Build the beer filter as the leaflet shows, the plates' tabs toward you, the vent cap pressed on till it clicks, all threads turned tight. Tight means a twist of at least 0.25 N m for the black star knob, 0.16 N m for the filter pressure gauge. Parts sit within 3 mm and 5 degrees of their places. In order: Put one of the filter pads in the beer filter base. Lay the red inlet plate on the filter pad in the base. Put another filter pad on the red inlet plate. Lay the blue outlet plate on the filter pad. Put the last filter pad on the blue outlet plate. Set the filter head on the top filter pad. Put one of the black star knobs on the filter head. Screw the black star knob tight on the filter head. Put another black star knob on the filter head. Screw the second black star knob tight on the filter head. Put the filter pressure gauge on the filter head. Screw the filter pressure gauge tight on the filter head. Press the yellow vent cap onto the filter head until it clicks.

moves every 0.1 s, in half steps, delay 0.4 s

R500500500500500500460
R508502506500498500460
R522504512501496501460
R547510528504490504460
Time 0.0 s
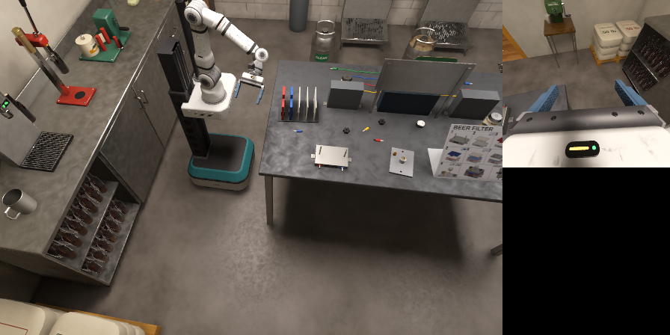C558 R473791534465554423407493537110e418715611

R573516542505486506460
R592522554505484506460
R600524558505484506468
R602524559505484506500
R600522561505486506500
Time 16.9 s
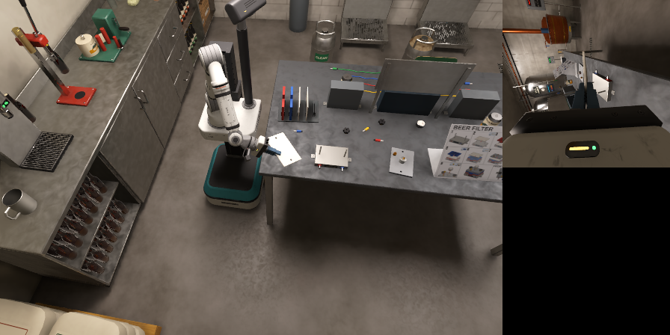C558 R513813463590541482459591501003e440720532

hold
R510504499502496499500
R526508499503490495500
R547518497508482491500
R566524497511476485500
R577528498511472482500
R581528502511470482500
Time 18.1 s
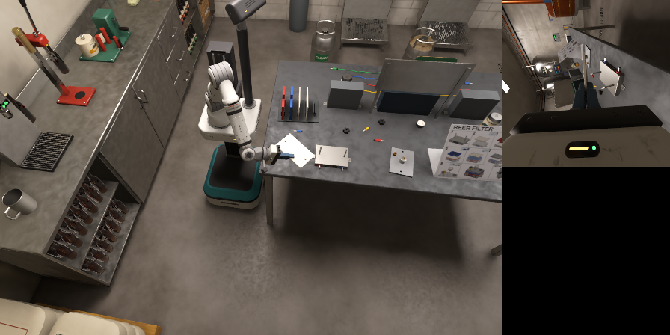C558 R534820463595528511472596502003e454733511

R578524515504466480500
R576524519502468480500
R571524519502468480500
R558520516500474484500
R542514512501480489500
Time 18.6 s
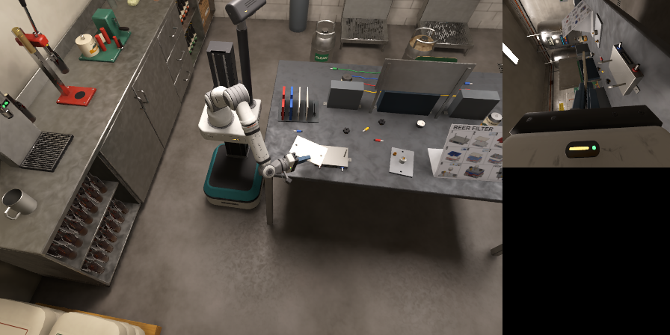C558 R555826466591511540487599501003e470752496

R526506509499488493500
R512504505499494496500
hold
R501500502
hold
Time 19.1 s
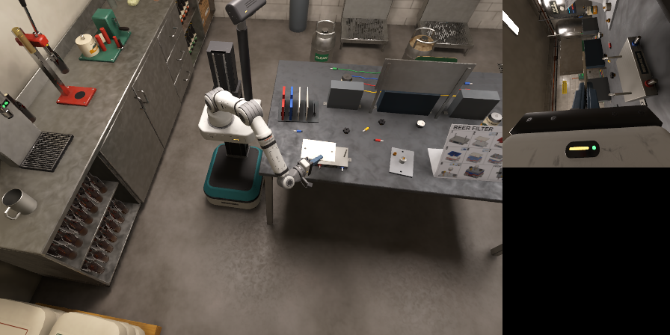C558 R568831469581500559499600500003e481768490

hold
hold
hold
hold
hold
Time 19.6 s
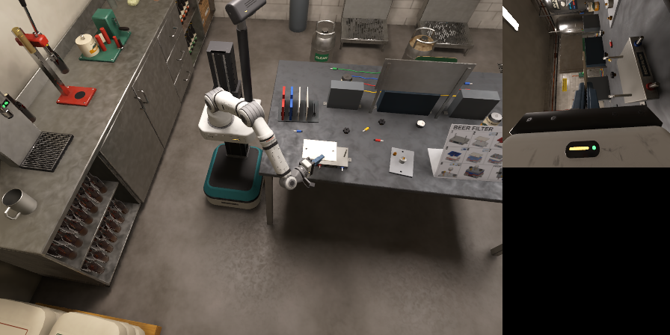C558 R569831470581500559500600500003e482768490

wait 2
R510504505
R524508513
R546518526
R564524538503502500500
R573528543503504500500
R576530543
R565536536
R549542529
R527540516500502500500
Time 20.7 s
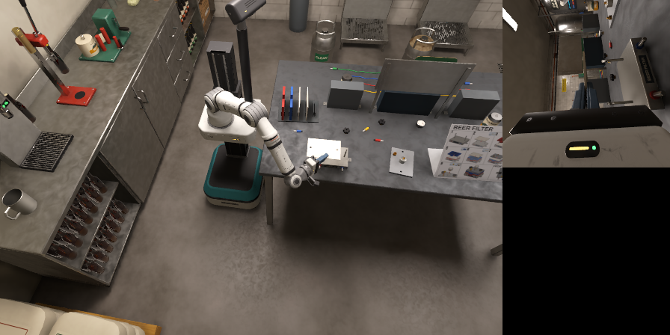C558 R579835475581499559500600501003e489773493

R511532507
R501522502
R498516501
R498510501
R499506498
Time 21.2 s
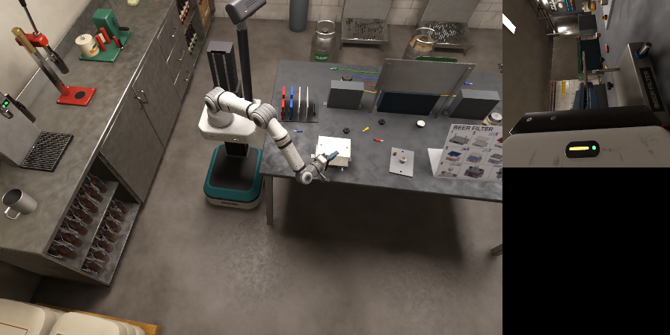C558 R591844483582499558500600501003e497781496

R499504498
hold
hold
hold
R501508502
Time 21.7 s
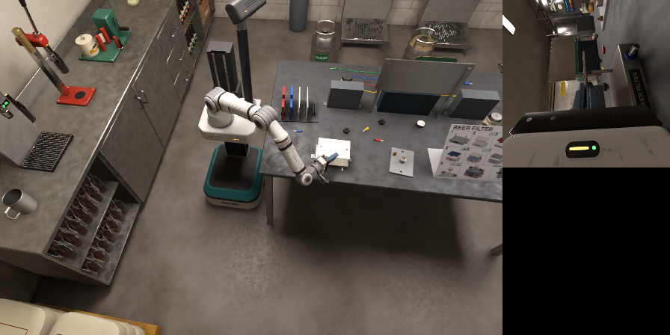C558 R591847482582499558500600501003e497783495

R501516502
R501518502
R500512500500500500515
R498506501
hold
R500500500
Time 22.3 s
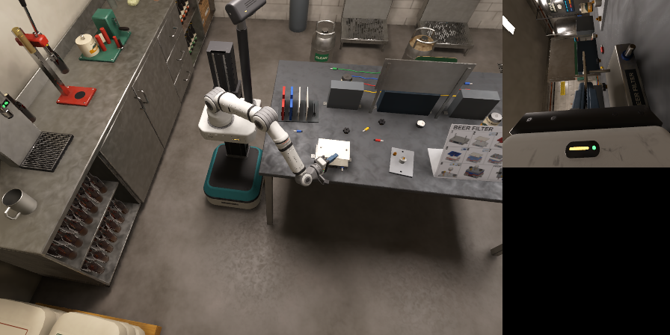C558 R591850483582500558500600501003e498785495

hold
hold
R500500500500500500514
hold
hold
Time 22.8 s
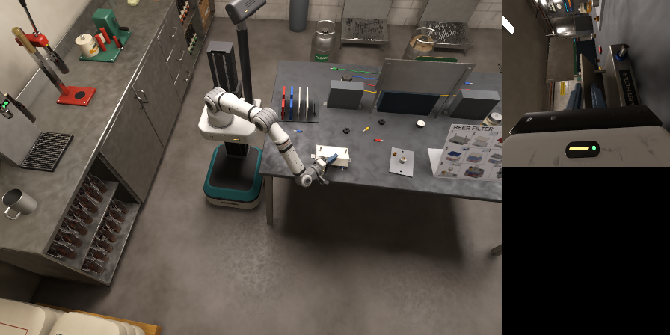C558 R591851483582500558500600501018e498785495

hold
R500500500500500500514
hold
hold
hold
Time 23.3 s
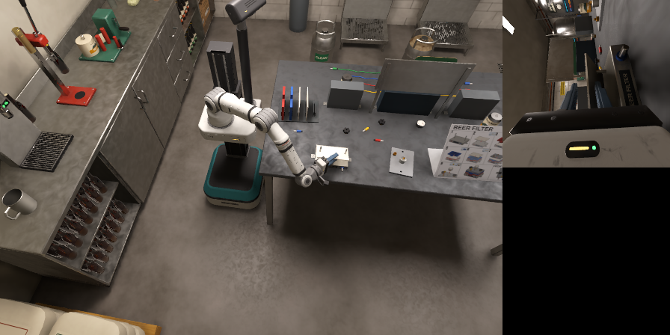C558 R591851483582500558500600501032e498785495

R498498501500500500514
hold
hold
hold
hold
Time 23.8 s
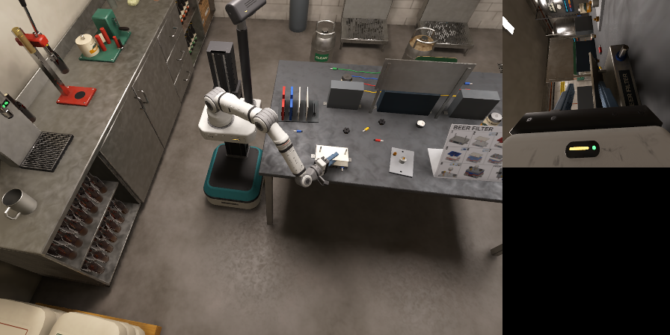C558 R591851483582500558500600501051e498785495

hold
R500500500
R497500497
R493500495
R488500492
R487500490
R485498489
R484498487500500500514
R482500489
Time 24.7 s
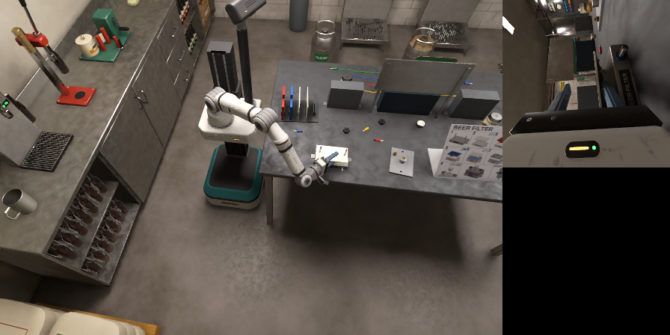C558 R590851482582500558500600501060e497785494

R484500490
R490500495
hold
hold
hold
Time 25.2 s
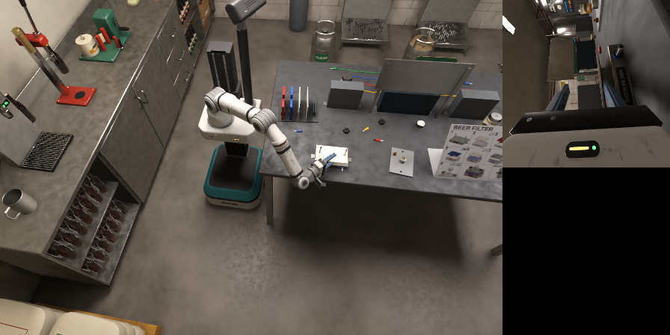C558 R586851479582500558500600501074e495785492

hold
E508502
E532506
E566512
E599518
E617521
E615521
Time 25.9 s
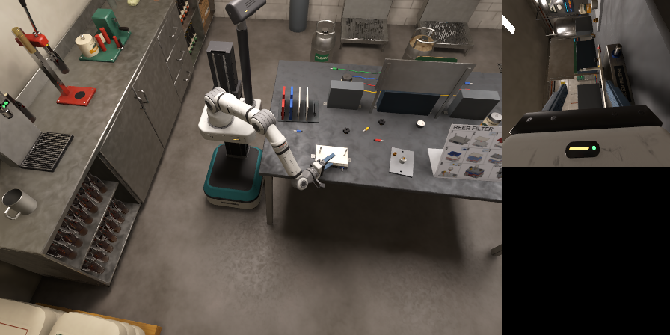C558 R586851479582500558500600501074e495785492

E592517
E557510
hold
hold
hold
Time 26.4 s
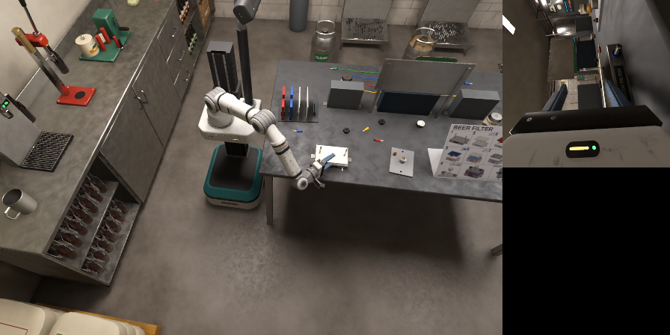C558 R586851479582500558500600501074e495785492

hold
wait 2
R492498494
R483498489
R471498480
R462492472500500500480
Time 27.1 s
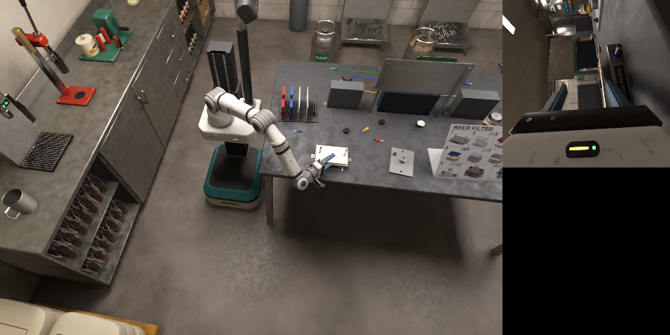C558 R586851479582500558500600501074e495785492

R454470469502502502500
R452450471506506506500
R461456490513512513500
R476474507519518521500
R487488521521522523500
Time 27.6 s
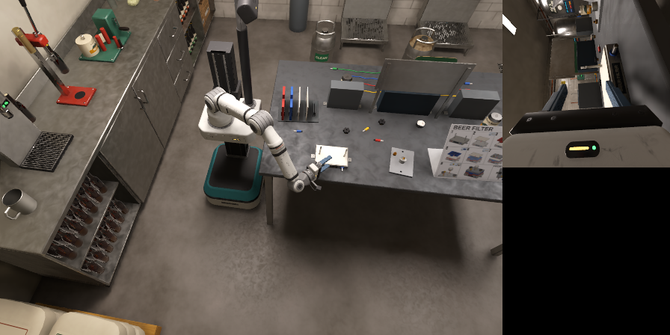C558 R578849473582500557499600501074e490782489

R489490523521524525500
R487492525521524525500
R487492525521524525500
R487494525519526525500
R485492525519526525500
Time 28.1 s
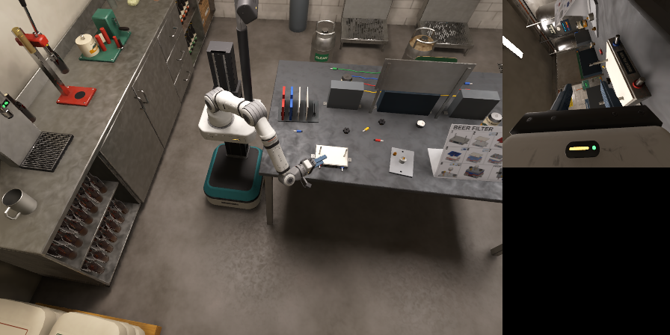C558 R572842475590506544485597518054e484766494

R485492527519526523500
R484492529519526523500
R484492529519526523500
R484490529519524523500
R484492529519524521500
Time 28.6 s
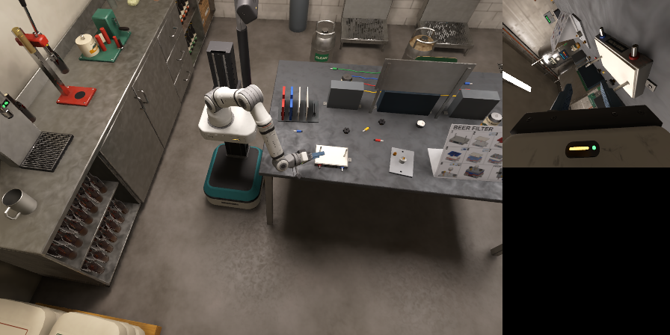C558 R568840481595519525472587540054e480751504

R482492529519526521500
R480492531519526521500
R482490531517526519500
R482490529517524517500
R482490531517524517500
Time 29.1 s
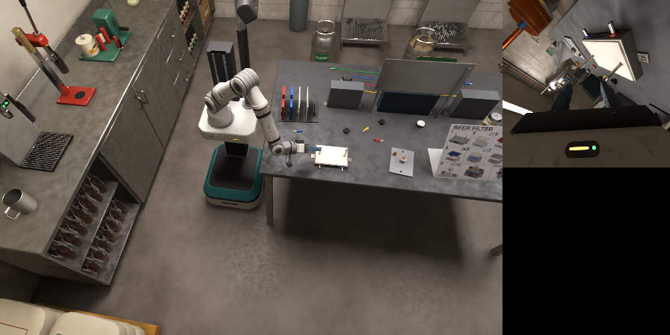C558 R564839488594534508468573561054e476739516

R480490531517524517500
R480492531517526515500
R480492531519526513500
R480490531519524513500
R480488531519524513500
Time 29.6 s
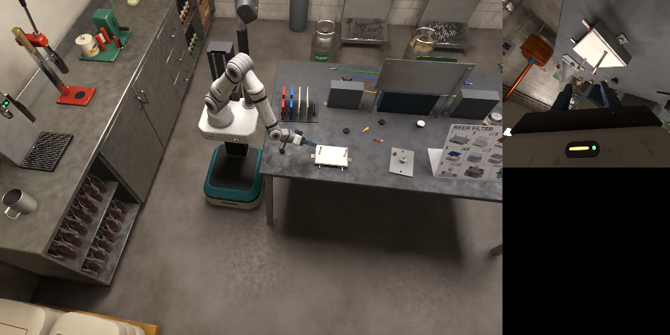C558 R559836496588548495473557577054e470729530

R480490531519524513500
R482490533519526511500
R480490533519526511500
R480490533519524509500
R480490531519524509500
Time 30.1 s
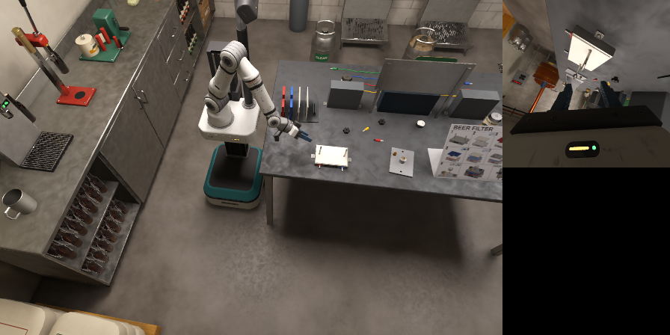C558 R554834504579559485486541590054e463723541

R480490533521524509500
R480490533521526509500
R480490533521526509500
R480490535523526509500
R480490535523526509500
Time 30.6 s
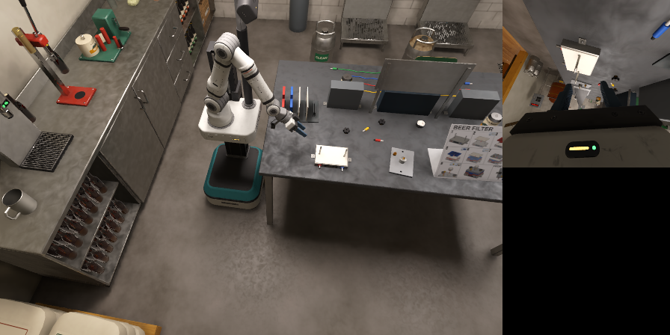C558 R549832512570568479504525597054e456719550

R480490535523526509500
R482490535524526507500
R480490537524526507500
R480490539525526509500
R480490537525526511500
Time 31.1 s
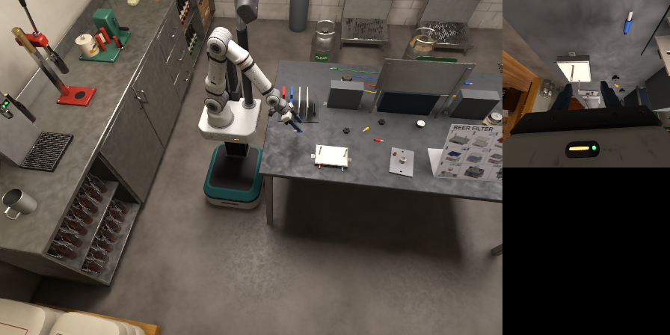C558 R543829521560577478525507596054e448717555

R480490537527526511500
R478490537529526508500
R480490539529526508500
R480490537529526510500
R480490537529526512500
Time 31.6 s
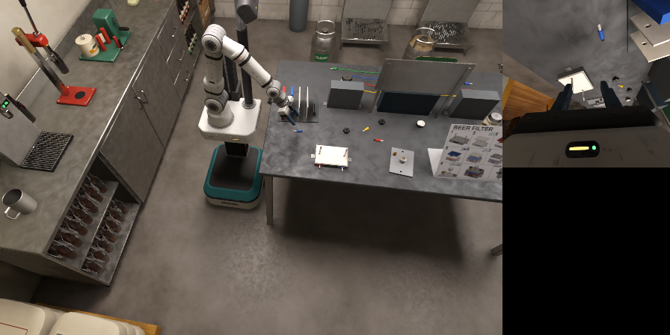C558 R538827530550585483547490588054e442716559

R480488537529526512500
R480490537529526512500
R480490537529526512500
R480490537529526512500
R480488537529524512500
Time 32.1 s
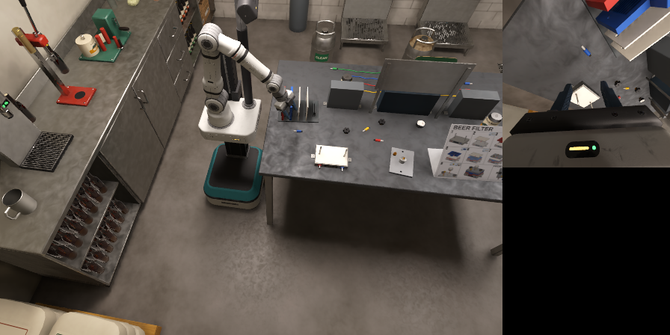C558 R533824539539592495567475570054e438715560

R480488537529524514500
R482488535531524516500
R482490535531524516500
R482490535529522516500
R482488535529522516500
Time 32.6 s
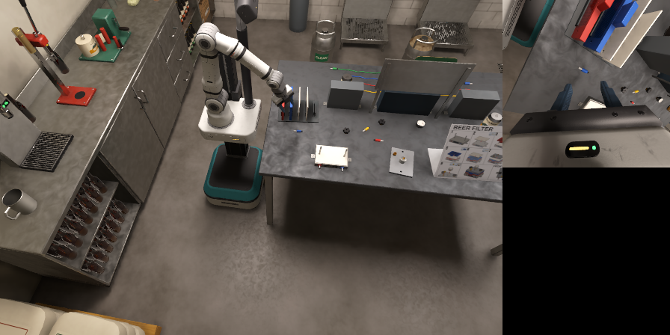C558 R528821549529595511583469546054e435715561

R482488535529522518500
R482488535529522518500
R482488535529520520500
R482486535529520520500
R482488535529518520500
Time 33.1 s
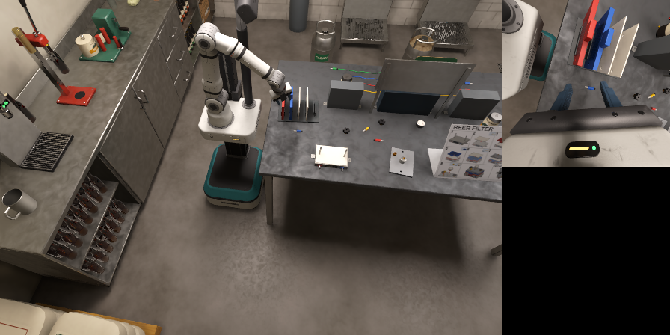C558 R523818558520593530594473520054e436715561

R484488533529518520500
R484488531529516520500
R487488525523514517500
R489492521517510513500
R493494512511506509500
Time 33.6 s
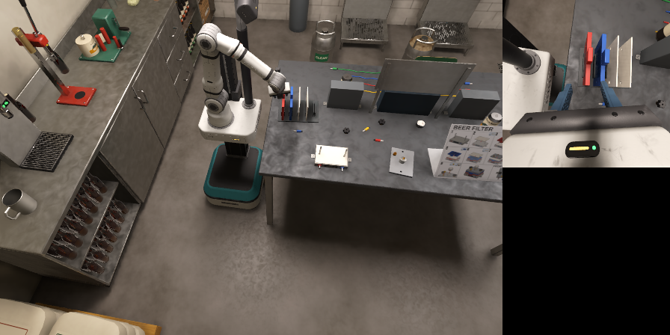C558 R519815566511586550599488498054e438715560

R496498506508502506500
R500498502
hold
hold
hold
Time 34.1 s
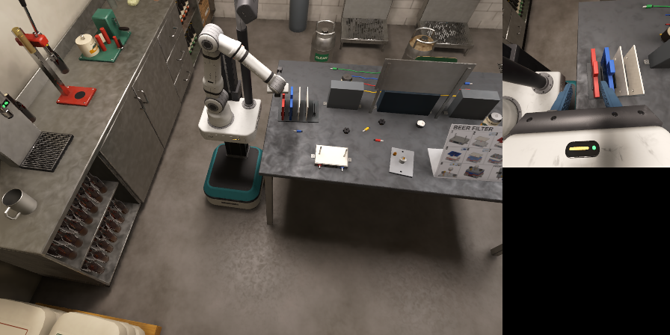C558 R517813571507579561599500489054e440716559

R506510508500500500486
R513522519
R524538537498500500500
R533550548
R533558554
R531558550
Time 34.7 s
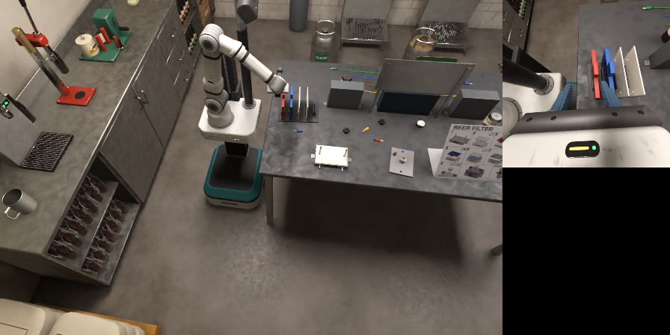C558 R517814572506578562599500490054e442716558

R520552539500502500500
R510546528
R503542520
R501540518
R503534518
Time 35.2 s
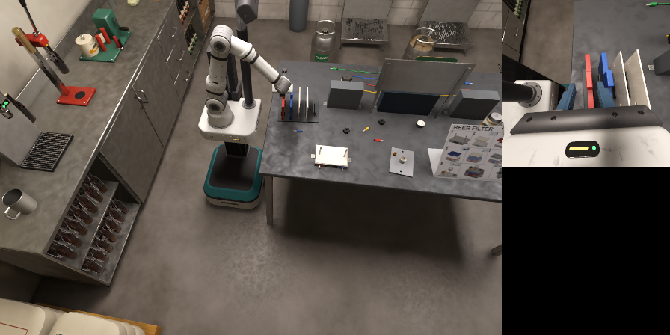C558 R525827584506579561599500490040e455718559

R501528514
R501518510
R500510506
hold
hold
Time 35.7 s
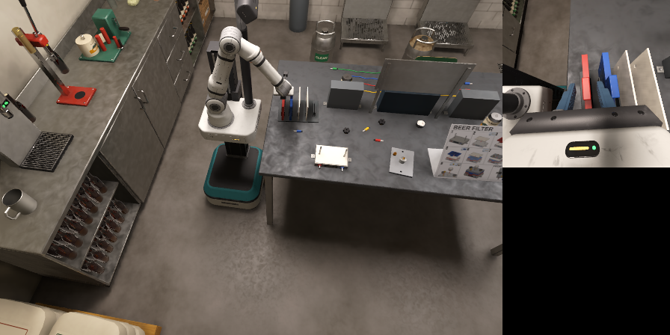C558 R526837589506579561599500489040e463721559

R500500500500500500460
hold
hold
hold
hold
hold
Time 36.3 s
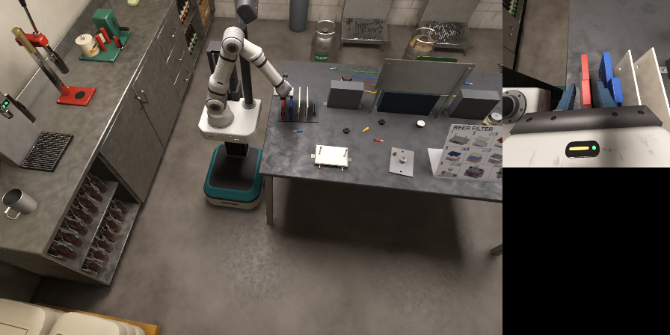C558 R526839590507579561599500489040e464721559

hold
hold
hold
hold
R500490500
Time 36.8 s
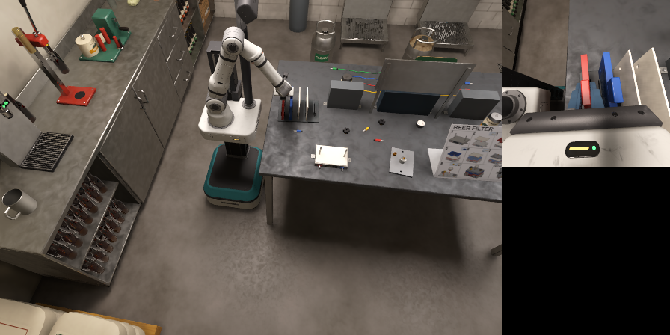C558 R526839590507579561599500489014e464721559

R500476500
R500456500
R498438498
R496418492
R489408485504502498500
R474412465508508494500
R463422444512510491500
R464426432513512487500
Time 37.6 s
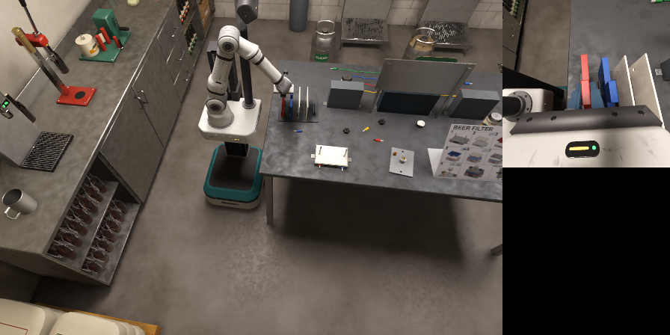C558 R526830590506579561599500489014e454718560

R474426431513510483500
R484426435513510481500
R490428436511508481500
R496428436511506479500
R503426438509502477500
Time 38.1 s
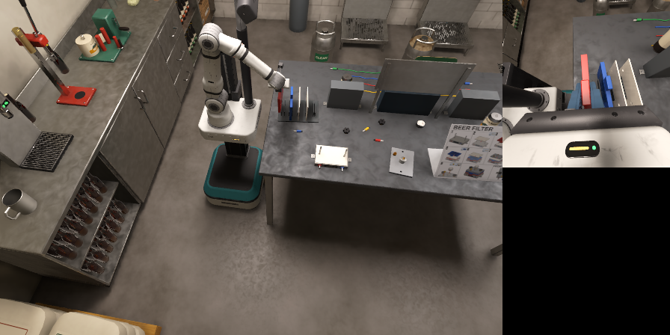C558 R519809578517573566598494481014e433715561

R509426437509500477500
R516426435507500478500
R520428433505498478500
R524426431505494476500
R530428428505492474500
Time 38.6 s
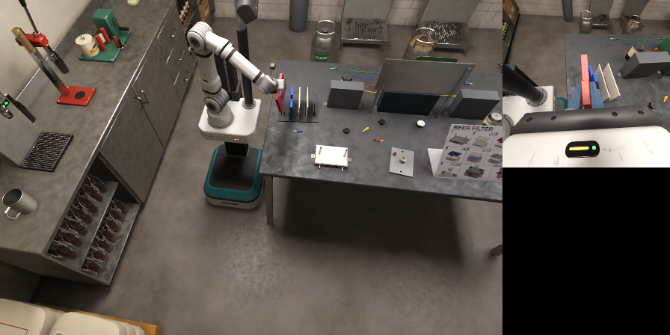C558 R517791563532563571595479475014e427715564

R536430424503492476500
R540434426501490476500
R540442430499490478500
R537456442499490482500
R529468454499494486500
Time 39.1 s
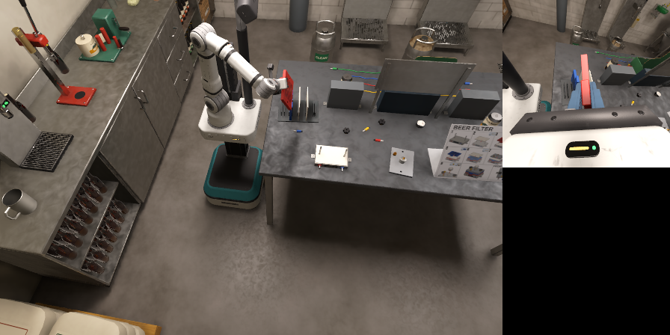C558 R523773545541552575589461478014e434715558

R521480473499496490500
R513488485500498494500
hold
R502498498
hold
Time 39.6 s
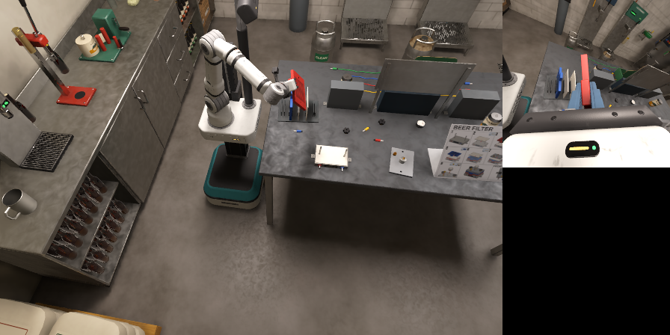C558 R532761530543546578584448485014e443717549

hold
B500500495
B500500481
B500500461
B500500443
R498498496 B499500435
B499500442
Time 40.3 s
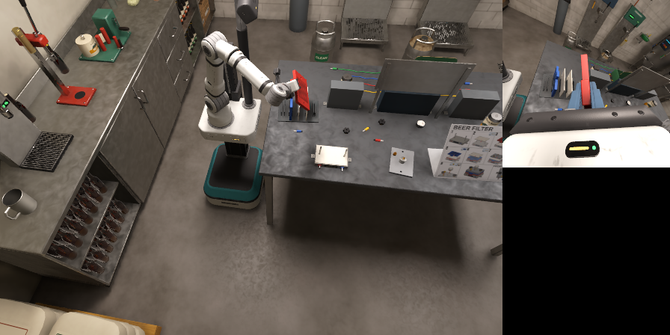C558 R533760529543546578583446486014e444717548

B499500459
B503499474
R500500500 B509499484
B516499490
R500500498 B523500494
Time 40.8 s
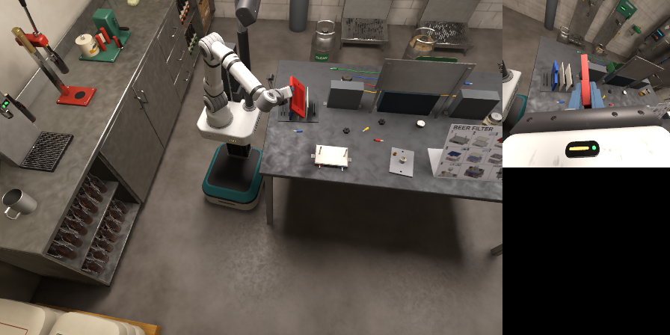C558 R526760517552546572581446476014e440717546

B530500496
B536500497
B542500498
B547500498
B551500499
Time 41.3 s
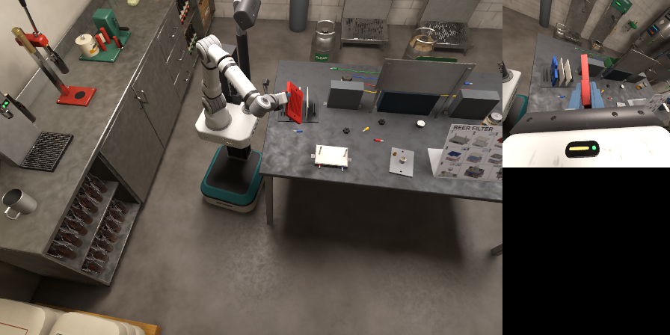C558 R522760508554546570580446474014e437717538

B554500499
B556500499
B558500499
B559500499
B560500498
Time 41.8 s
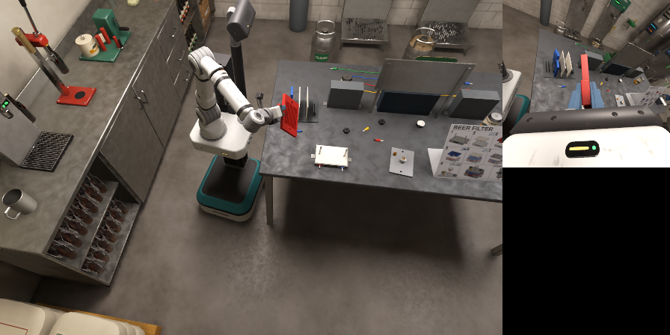C558 R515760486554546570580446473014e429717516

B558500498
B556500498
B553500499
B550500499
B546500499
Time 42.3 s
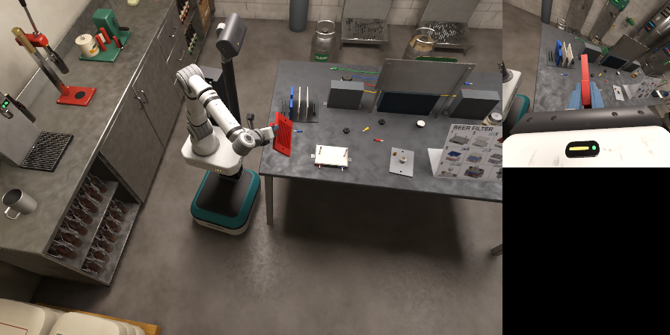C558 R505760458554546570580446473014e419717488

B541500499
B535500499
B528500499
B522500499
B515500499
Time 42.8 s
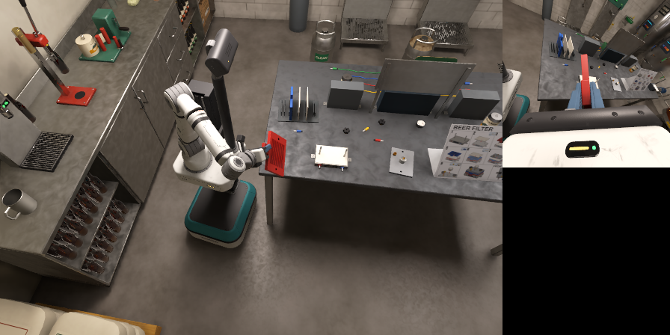C558 R497760434554546570580446473014e411717465

B508500499
B503500501
B503500505
B506500512
B510500521
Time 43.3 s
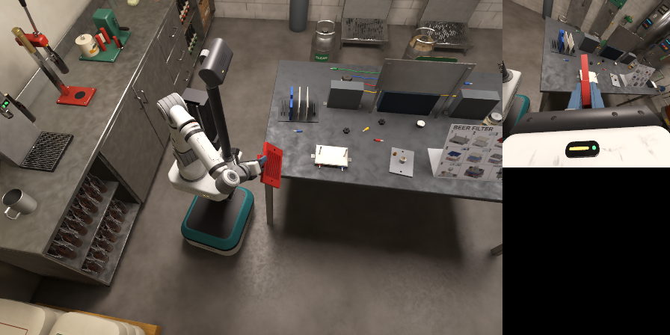C558 R493760423554546570580446473014e408717456

B513500532
R500498502 B516500542
R500498502 B520501550
B524501559
B528502566
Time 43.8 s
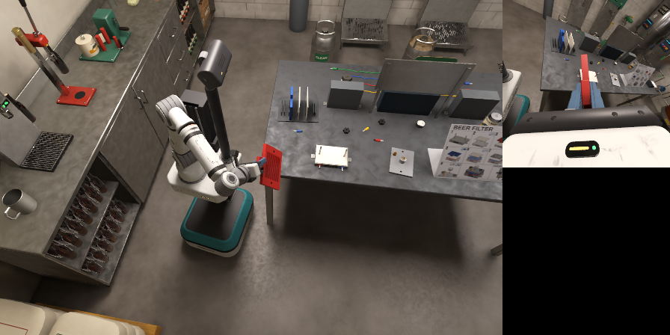C558 R493760422553546571581446474014e407717452

R500500498 B530502574
R500498504500498498500 B533503582
B535504588
B537505594
B540506600
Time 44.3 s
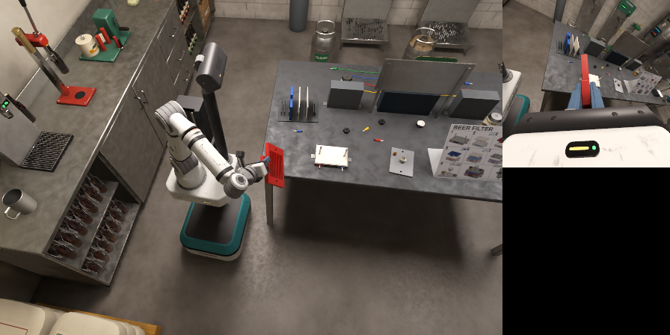C558 R497760423544546577583447484014e409717442

B542507606
R502500500 B545509609
B545508609
B547509611
B551513611
